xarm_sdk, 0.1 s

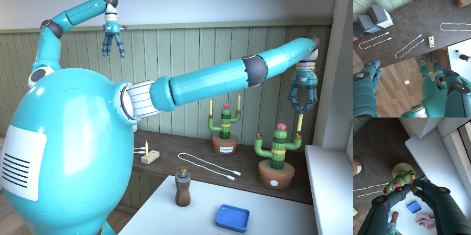R 477 -649 1065, 1 -3 -100, -43 -90 3, 2, tips 0 -11 145, 12 9 147, -12 9 147. L 400 186 1256, 0 0 -100, -28 -96 0, 126, tips 0 75 145, 12 -74 147, -12 -74 147. Base. Camera -544 -682 1319, 83 46 -30, 48 -87 -1
right.set_servo_cartesian([477.4, -648.9, 1064.7, 178.5, -1.3, -25.3])
right.set_gripper_position(17)
right.move_thumb(0.0, -10.5, 145.5)
right.move_index(11.5, 9.3, 147.2)
right.move_middle(-11.5, 8.8, 146.7)
left.set_servo_cartesian([400.1, 186.2, 1256.2, -179.8, -0.2, -16.4])
left.set_gripper_position(850)
left.move_thumb(0.0, 75.1, 145.4)
left.move_index(11.5, -74.1, 146.5)
left.move_middle(-11.5, -74.1, 146.5)
base.move(0.0, 0.0, 0.0)

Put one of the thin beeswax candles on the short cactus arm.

right.set_servo_cartesian([477.7, -649.5, 1059.9, 178.1, -1.4, -25.3])
right.set_gripper_position(0)
right.move_thumb(0.0, -6.7, 144.0)
right.move_index(11.5, 6.5, 146.4)
right.move_middle(-11.5, 6.0, 145.8)
left.set_servo_cartesian([400.1, 186.3, 1256.2, -179.8, -0.2, -16.4])
base.move(0.1, 0.1, 0.0)
